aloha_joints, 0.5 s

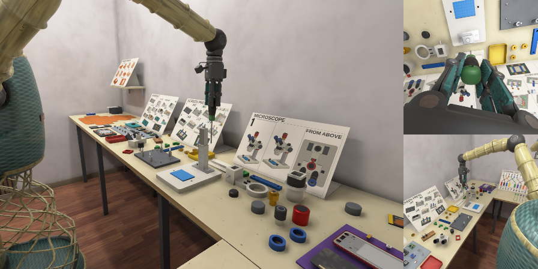R joints 139 25 23 78 -34 -70 23, 861 -324 307, 0 2 -100, 14 99 2, 30. Torso joints 551. Base. Camera 461 -1110 393, 40 88 -25, 91 -41 2
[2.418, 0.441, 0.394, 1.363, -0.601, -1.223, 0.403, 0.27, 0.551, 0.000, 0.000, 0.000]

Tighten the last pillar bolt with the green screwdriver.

[2.400, 0.489, 0.544, 1.410, -0.760, -1.280, -0.190, 0.16, 0.553, 0.000, 0.000, 0.000]
